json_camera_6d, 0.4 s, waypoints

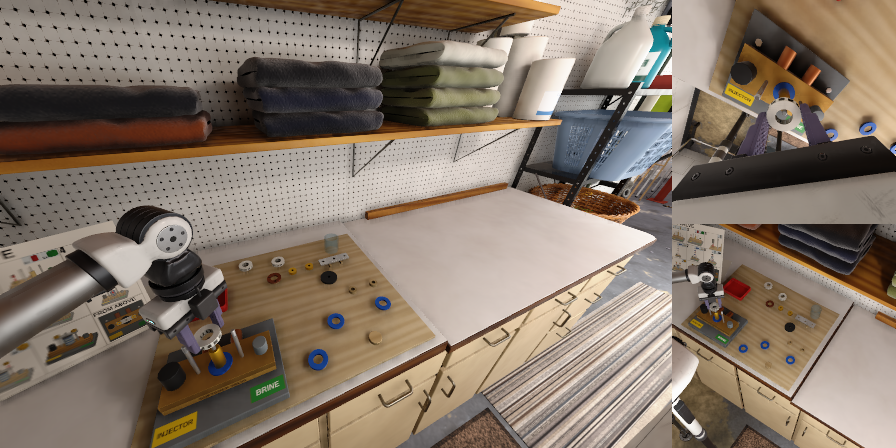R -244 204 419, 0 86 51, 37 -47 80, 44. Base. Camera 556, 0 -86 -51
{"arm": {"position": [-0.244, 0.204, 0.419], "rotation": [-0.929, -0.188, 0.318, 0.370, -0.475, 0.799], "gripper": 0.044}, "base": [0.000, 0.000, 0.000]}

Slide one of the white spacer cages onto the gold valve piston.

{"arm": {"position": [-0.244, 0.227, 0.433], "rotation": [-0.929, -0.186, 0.320, 0.370, -0.476, 0.798], "gripper": 0.031}, "base": [-0.001, 0.000, 0.000]}
